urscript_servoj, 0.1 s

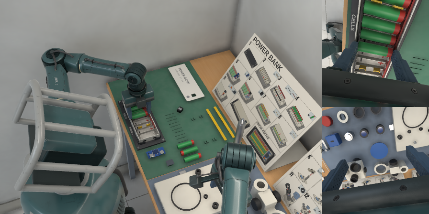R joints 141 42 -109 104 -51 98 -122, 376 -178 270, 0 0 -100, 0 100 0, 110. L joints 81 89 -78 128 91 -92 -51, 321 366 45, 0 0 -100, 100 0 0, 64. Torso joints 247. Base. Camera 85 -511 1125, 23 61 -76, 93 -36 -1
servoj([2.4590, 0.7314, -1.9025, 1.8146, -0.8829, 1.7081, -2.1216]) # right
rq_move(0) # right
servoj([1.4179, 1.5538, -1.3665, 2.2360, 1.5963, -1.6132, -0.8852]) # left
rq_move(107) # left
set_torso([0.247])
set_base([0.000, 0.000, 0.0000])

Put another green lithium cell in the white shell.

servoj([1.4150, 1.5540, -1.3675, 2.2361, 1.5939, -1.6102, -0.8855]) # left
rq_move(72) # left
